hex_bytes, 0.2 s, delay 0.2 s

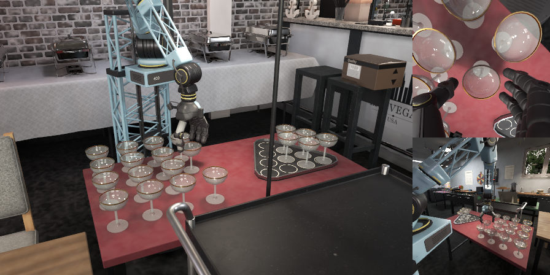R -73 558 1286, 0 100 0, 53 0 85, 102, tips 0 -63 176, 30 54 178, 0 63 179, -30 54 178. Base. Camera 689, 0 39 92, 100 1 0

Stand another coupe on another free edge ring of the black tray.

7FF80481B800800800537800800800800800800800800800800800800800800800
